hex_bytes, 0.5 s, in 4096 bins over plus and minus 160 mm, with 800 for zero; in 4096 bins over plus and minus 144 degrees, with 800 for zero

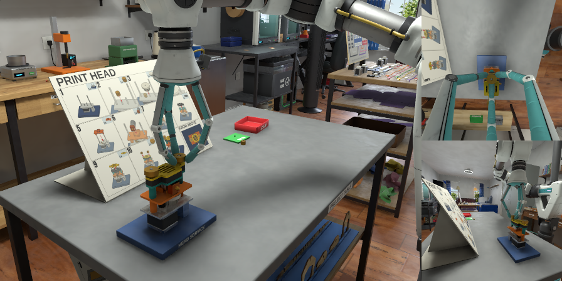R -59 272 652, 0 100 0, 41 0 -91, 20, tips 0 -17 199, 14 8 199, -14 8 199. Base. Camera 415, 0 34 94, 100 0 0

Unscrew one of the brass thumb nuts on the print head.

8017FC8027FF800484F9F80082F7E77C17E37E083D7D77E0800800800
